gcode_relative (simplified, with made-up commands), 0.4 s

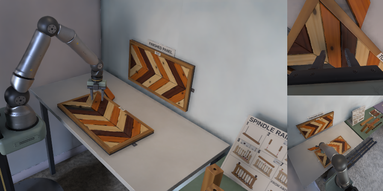R 488 -39 46, -2 -3 -100, 71 -70 0, 53. Base. Camera -310 -1264 888, 61 62 -49, 74 -67 6

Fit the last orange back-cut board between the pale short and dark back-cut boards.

G91 G1 X75.3 Y34.5 Z8.2 A1.0 B-0.8 C15.7 S53.3
